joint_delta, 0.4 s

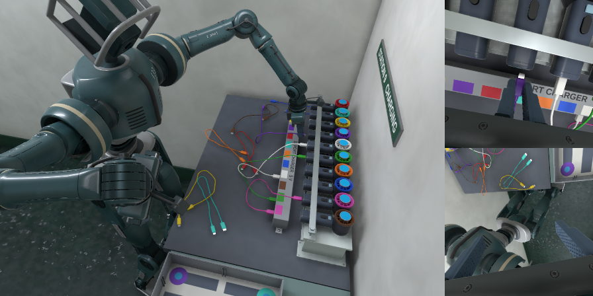R joints -25 117 41 91 -28 104 -166, 356 -313 470, -28 52 -81, 14 -81 -57, 110. L joints -67 137 25 80 116 -37 30, 547 401 122, 22 3 -98, 18 -98 1, 12. Torso joints 463. Base. Camera 680 -649 1012, -30 65 -69, 91 41 -1

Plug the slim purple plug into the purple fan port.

R500499500501500500500500 L506492496506496500498488 B500500498
